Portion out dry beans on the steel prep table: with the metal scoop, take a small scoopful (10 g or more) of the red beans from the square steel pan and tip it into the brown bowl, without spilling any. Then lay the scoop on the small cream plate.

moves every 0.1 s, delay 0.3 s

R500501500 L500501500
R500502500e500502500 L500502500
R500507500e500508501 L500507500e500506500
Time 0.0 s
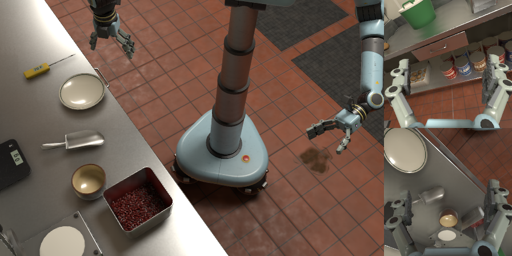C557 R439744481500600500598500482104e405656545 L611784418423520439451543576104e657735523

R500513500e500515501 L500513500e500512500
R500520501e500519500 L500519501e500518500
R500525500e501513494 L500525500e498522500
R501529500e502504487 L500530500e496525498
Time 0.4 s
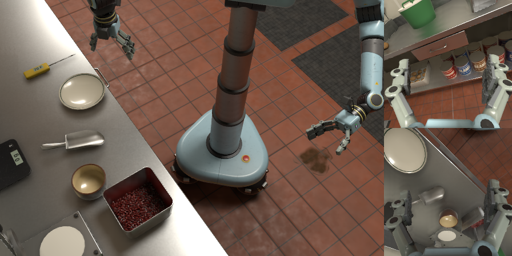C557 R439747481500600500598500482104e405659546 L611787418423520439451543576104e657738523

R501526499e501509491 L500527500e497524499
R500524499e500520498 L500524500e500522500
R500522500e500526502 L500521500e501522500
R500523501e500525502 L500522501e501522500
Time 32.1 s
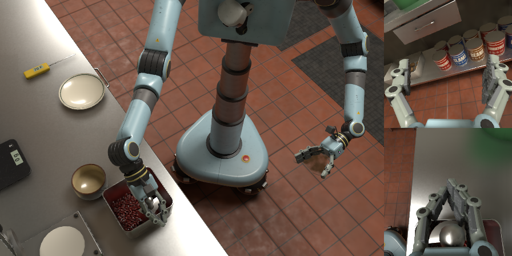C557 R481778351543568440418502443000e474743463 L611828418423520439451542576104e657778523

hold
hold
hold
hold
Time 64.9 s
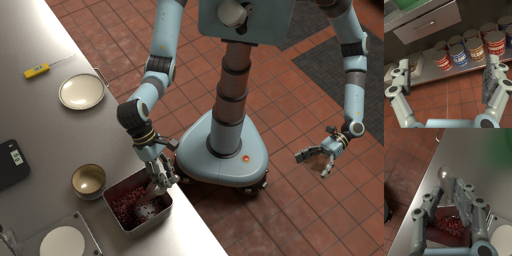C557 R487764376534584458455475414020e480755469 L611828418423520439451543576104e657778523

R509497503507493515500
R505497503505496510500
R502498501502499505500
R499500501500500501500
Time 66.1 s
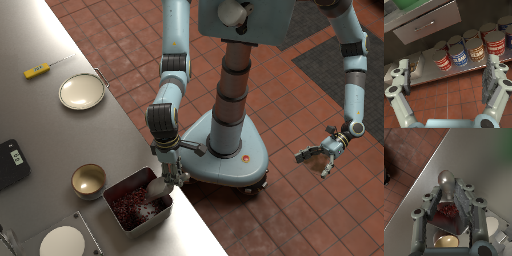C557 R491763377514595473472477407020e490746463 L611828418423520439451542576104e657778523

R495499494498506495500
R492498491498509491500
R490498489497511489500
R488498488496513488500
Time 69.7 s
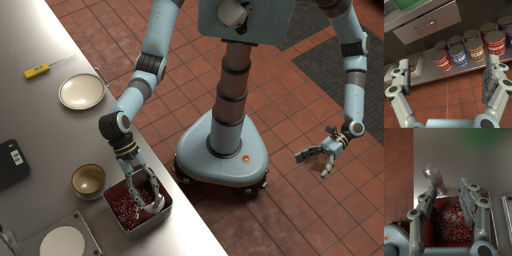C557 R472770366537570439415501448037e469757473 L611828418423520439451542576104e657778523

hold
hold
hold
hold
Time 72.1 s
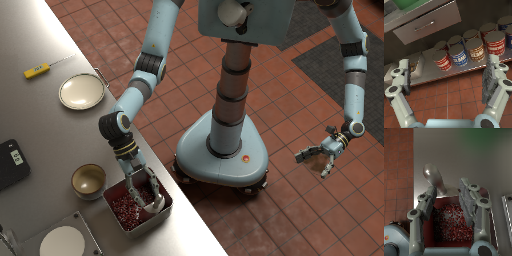C557 R472770366537570439415501448037e469757473 L611828418423520439451542576104e657778523

hold
hold
hold
hold
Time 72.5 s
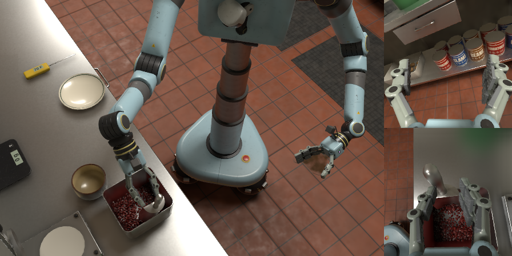C557 R472770366537570439415501448037e469757473 L611828418423520439451542576104e657778523

hold
hold
hold
hold
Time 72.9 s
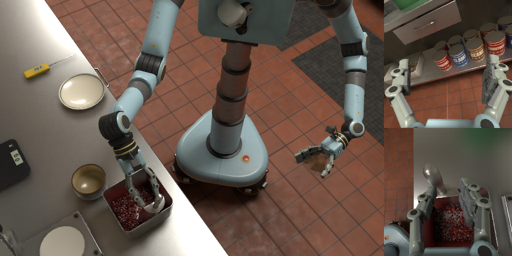C557 R472770366537570439415501448037e469757473 L611828418423520439451542576104e657778523

hold
hold
hold
hold
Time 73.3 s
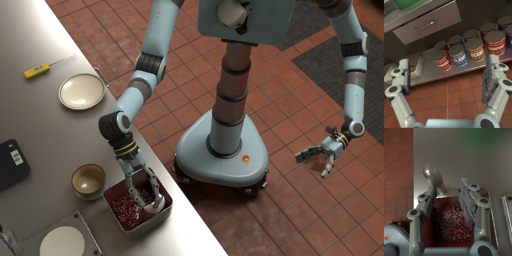C557 R472770366537570439415501448037e469757473 L611828418423520439451543576104e657778523

hold
hold
hold
hold
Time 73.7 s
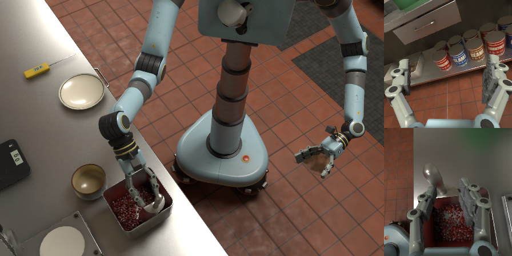C557 R472770366537570439415501448037e469757473 L611828418423520439451542576104e657778523

hold
hold
hold
hold
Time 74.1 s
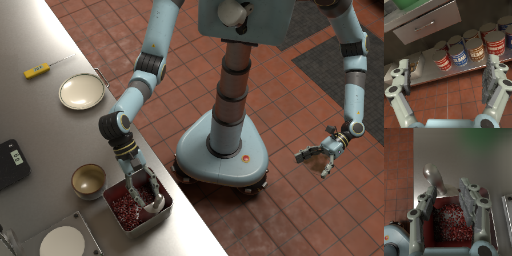C557 R472770366537570439415501448037e469757473 L611828418423520439451543576104e657778523

hold
hold
hold
hold
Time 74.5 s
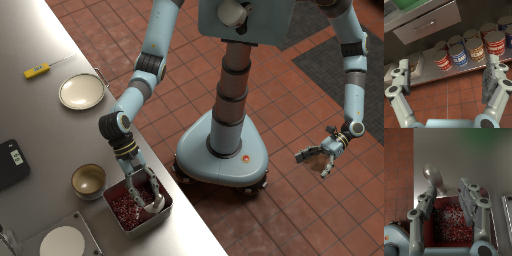C557 R472770366537570439415501448037e469757473 L611828418423520439451542576104e657778523

hold
hold
hold
hold
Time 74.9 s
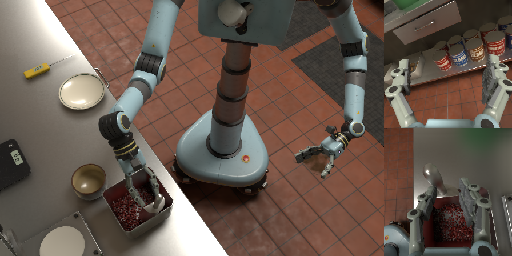C557 R472770366537570439415501448037e469757473 L611828418423520439451543576104e657778523

hold
hold
hold
hold
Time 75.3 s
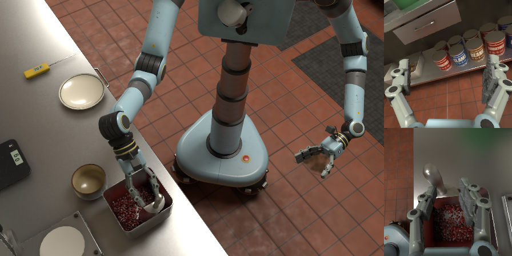C557 R472770366537570439415501448037e469757473 L611828418423520439451542576104e657778523

hold
hold
hold
hold
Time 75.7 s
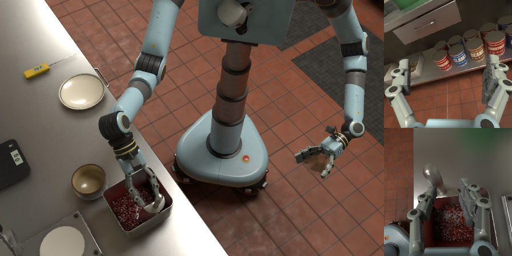C557 R472770366537570439415501448037e469757473 L611828418423520439451542576104e657778523

hold
hold
hold
hold
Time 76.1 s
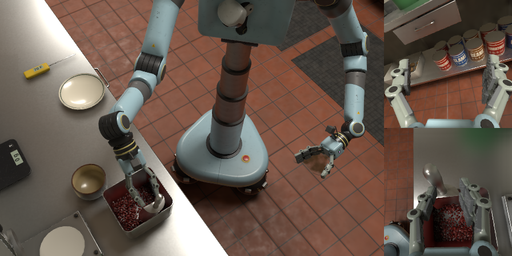C557 R472770366537570439415501448037e469757473 L611828418423520439451543576104e657778523

hold
hold
hold
hold
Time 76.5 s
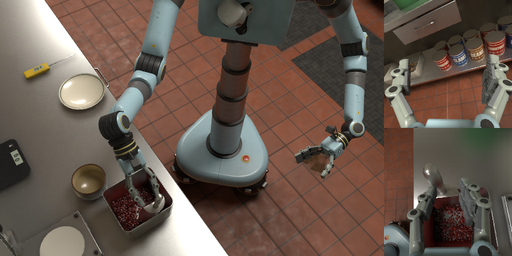C557 R472770366537570439415501448037e469757473 L611828418423520439451542576104e657778523

hold
hold
hold
hold
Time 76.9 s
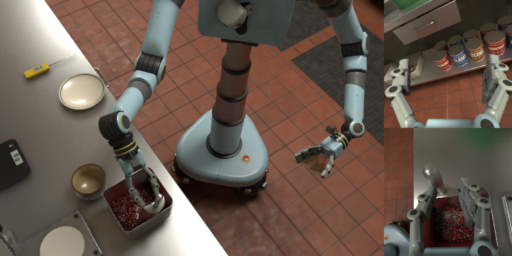C557 R472770366537570439415501448037e469757473 L611828418423520439451543576104e657778523

hold
hold
hold
hold
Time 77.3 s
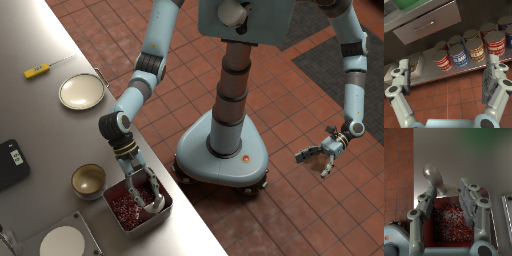C557 R472770366537570439415501448037e469757473 L611828418423520439451543576104e657778523

hold
hold
hold
hold
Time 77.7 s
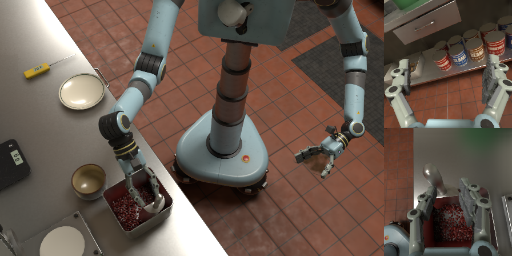C557 R472770366537570439415501448037e469757473 L611828418423520439451543576104e657778523

hold
hold
hold
hold
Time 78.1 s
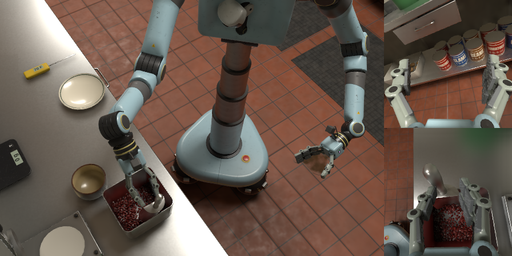C557 R472770366537570439415501448037e469757473 L611828418423520439451542576104e657778523

hold
hold
hold
hold
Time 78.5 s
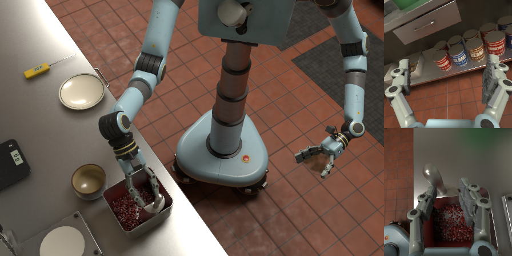C557 R472770366537570439415501448037e469757473 L611828418423520439451543576104e657778523

hold
hold
hold
hold
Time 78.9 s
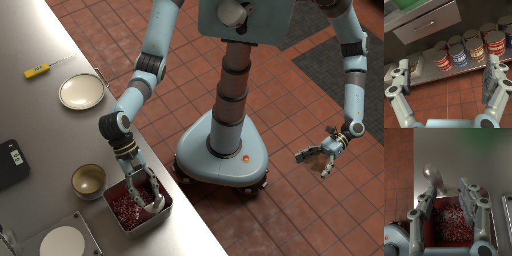C557 R472770366537570439415501448037e469757473 L611828418423520439451543576104e657778523

hold
hold
hold
R505500504496499499515
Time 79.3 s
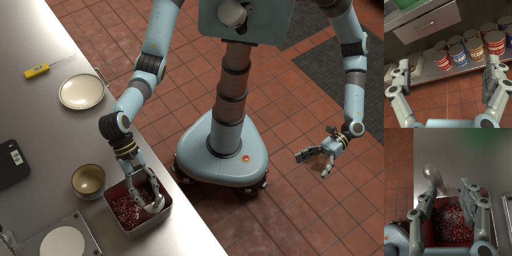C557 R472770366537570439415501448037e469757473 L611828418423520439451542576104e657778523

R510500505492499499500
R511504501487498498500
R510506494484497497500
R508509491483497497500
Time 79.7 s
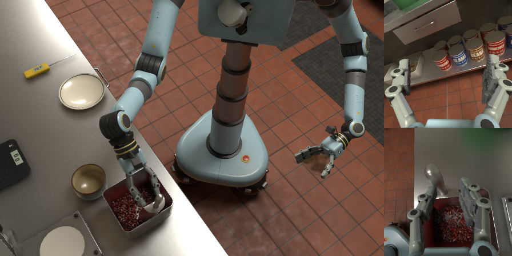C557 R473770367538567436415499447043e469761476 L611828418423520439451542576104e657778523

R507509491484497498500
R506507494488498498500
R504505496492499499500
hold
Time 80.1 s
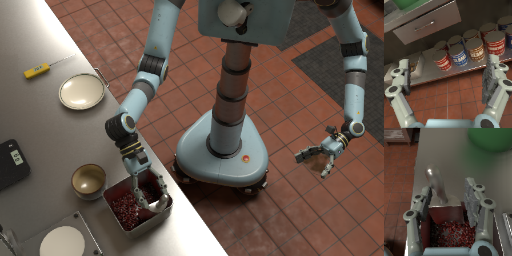C557 R477773364543550425417489445052e470767481 L610828418423520439451542576104e657778523

hold
hold
hold
hold
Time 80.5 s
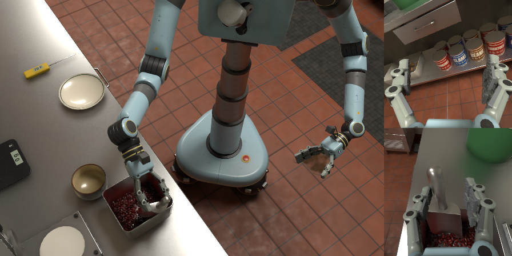C557 R478774362544544422418486445052e471768482 L611828418423520439451543576104e657778523

hold
R500501500
hold
hold
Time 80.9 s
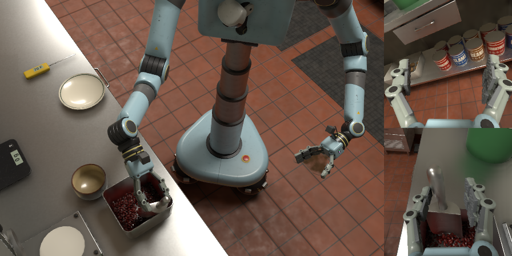C557 R478774362544544422418486445052e471768482 L611828418423520439451543576104e657778523

hold
hold
hold
hold
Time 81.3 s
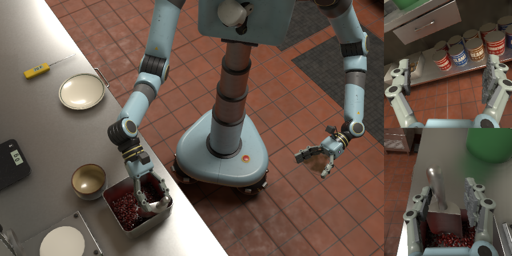C557 R478774362544544422418486445052e471768482 L611828418423520439451542576104e657778523

hold
hold
R502502498501500501500
R503503496503500502500
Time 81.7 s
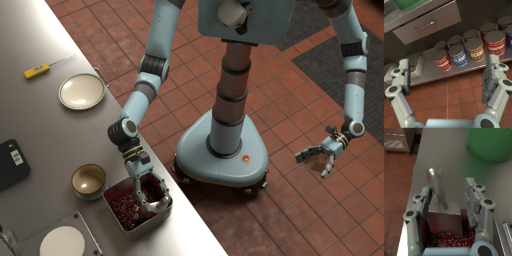C557 R478774362544544422418486445052e471768482 L611828418423520439451542576104e657778523

R504503495504501503500
R503502495504501503500
hold
hold
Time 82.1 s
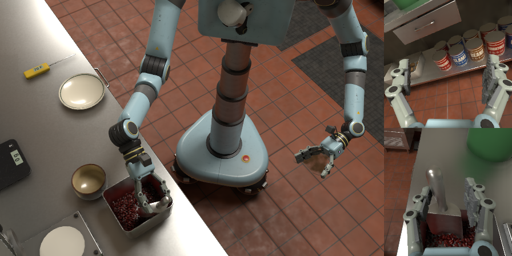C557 R479774361543548423418486445052e472767480 L611828418423520439451542576104e657778523

hold
R500500500500500500460
R500500500500500500460
R500500500500500500460
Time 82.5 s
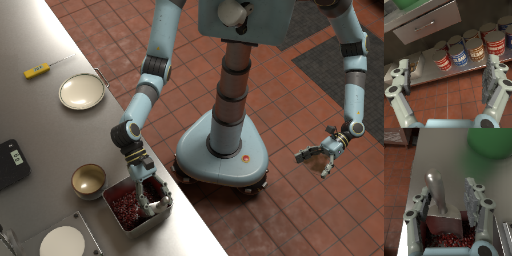C557 R479775360542550424418486445052e473766479 L610828418423520439451543576104e657778523

R500500501500500500462
hold
hold
R500501500
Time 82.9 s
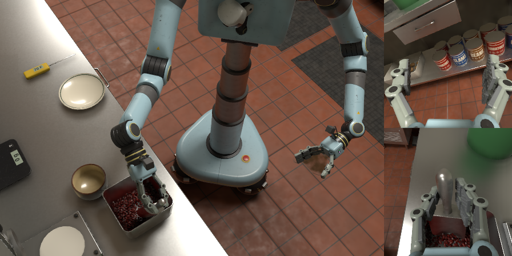C557 R480775360542550424418486445017e473766479 L611828418423520439451542576104e657778523

hold
hold
hold
hold
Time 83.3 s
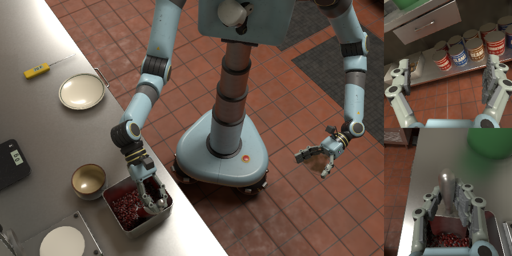C557 R480775360542550424418486445016e473766479 L611828418423520439451542576104e657778523

hold
hold
hold
hold
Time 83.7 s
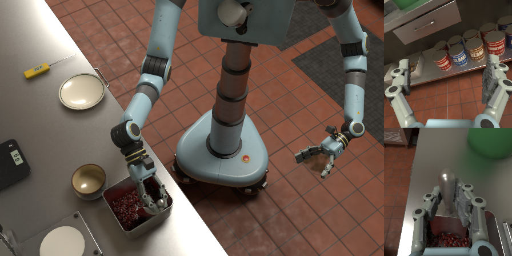C557 R480775360542550424418486445016e473766479 L611828418423520439451543576104e657778523

hold
hold
hold
hold
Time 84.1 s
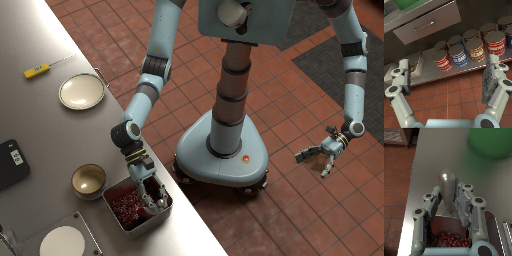C557 R480775360542550424418486445016e473766479 L611828418423520439451542576104e657778523

hold
hold
hold
hold
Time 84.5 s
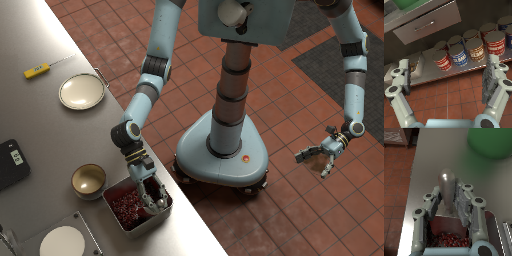C557 R480775360542550424418486445016e473766479 L611828418423520439451542576104e657778523

hold
hold
hold
hold
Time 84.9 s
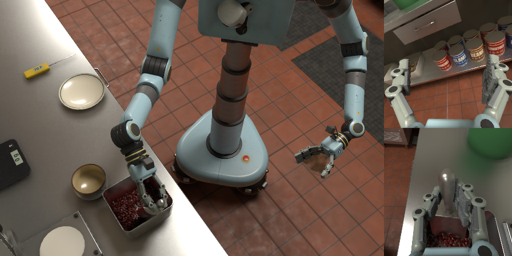C557 R480775360542550424418486445016e473766479 L611828418423520439451542576104e657778523

hold
hold
hold
hold
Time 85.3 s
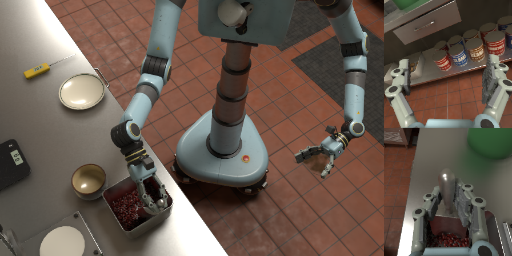C557 R480775360542550424418486445016e473766479 L611828418423520439451542576104e657778523

hold
hold
hold
hold
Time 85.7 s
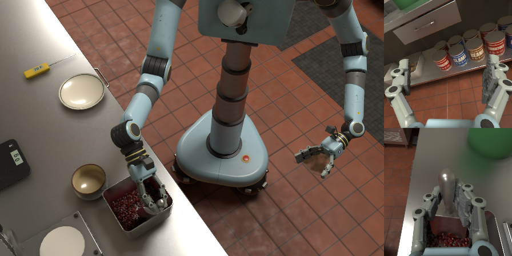C557 R480775360542550424418486445016e473766479 L611828418423520439451542576104e657778523

hold
hold
hold
hold
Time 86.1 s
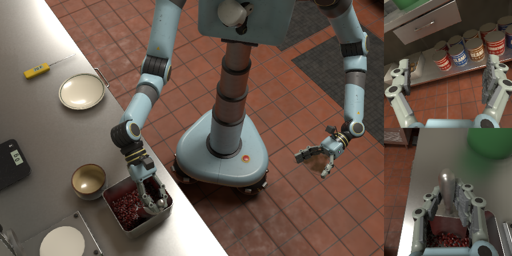C557 R480775360542550424418486445016e473766479 L611828418423520439451542576104e657778523

hold
hold
hold
hold
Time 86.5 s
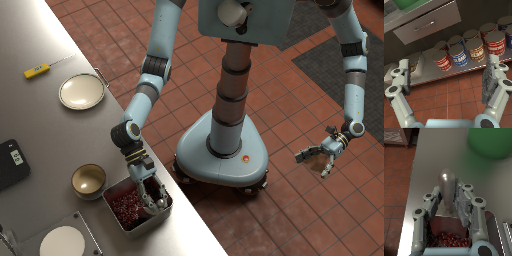C557 R480775360542550424418486445016e473766479 L611828418423520439451542576104e657778523

hold
hold
hold
hold
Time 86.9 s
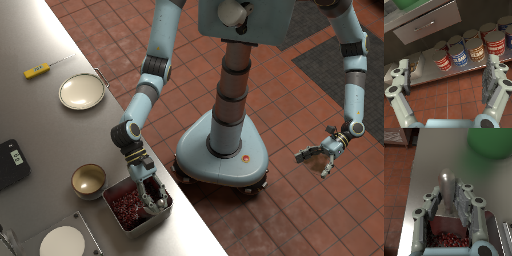C557 R480775360542550424418486445016e473766479 L611828418423520439451542576104e657778523

hold
hold
hold
hold
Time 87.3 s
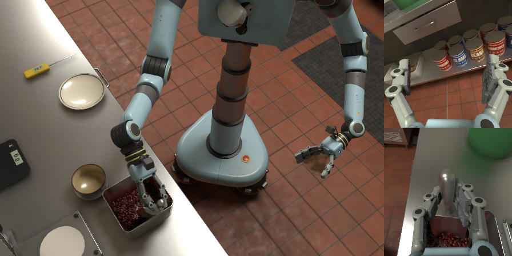C557 R480775360542550424418486445016e473766479 L611828418423520439451542576104e657778523

hold
hold
hold
hold
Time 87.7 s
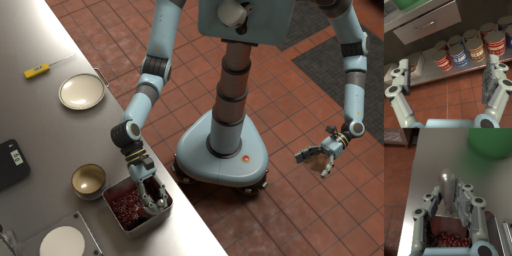C557 R480775360542550424418486445016e473766479 L611828418423520439451542576104e657778523

hold
hold
hold
hold
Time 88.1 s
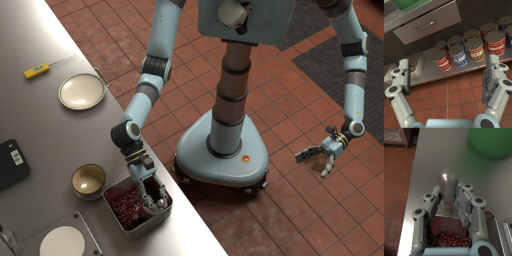C557 R480775360542550424418486445016e473766479 L611828418423520439451542576104e657778523

hold
hold
hold
hold
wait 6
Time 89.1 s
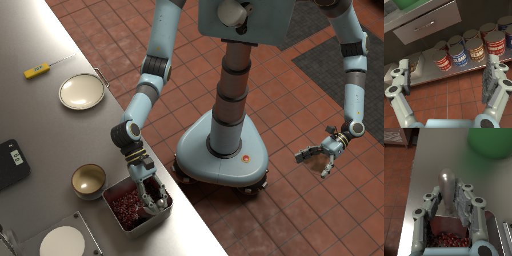C557 R480775360542550424418486445016e473766479 L611828418423520439451542576104e657778523

hold
hold
hold
hold
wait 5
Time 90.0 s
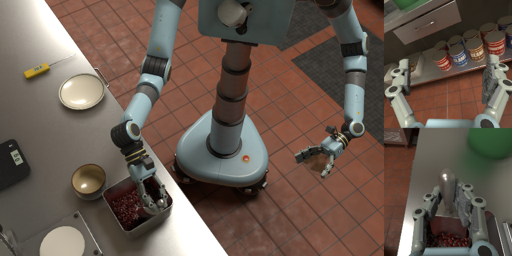C557 R480775360542550424418486445016e473766479 L611828418423520439451542576104e657778523

hold
hold
hold
hold
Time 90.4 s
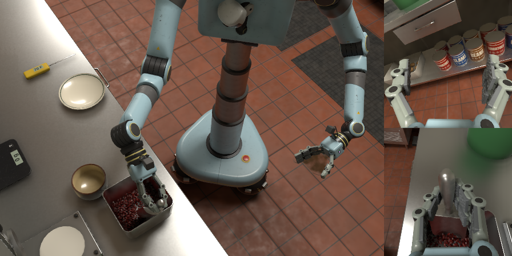C557 R480775360542550424418486445016e473766479 L611828418423520439451542576104e657778523

hold
hold
hold
hold
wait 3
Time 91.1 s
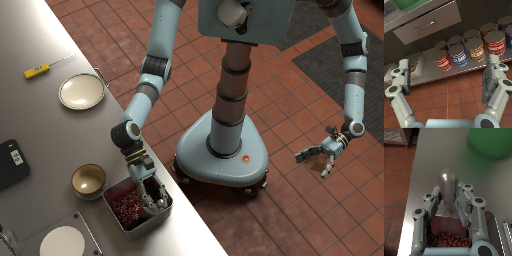C557 R480775360542550424418486445016e473766479 L611828418423520439451542576104e657778523

hold
hold
hold
hold
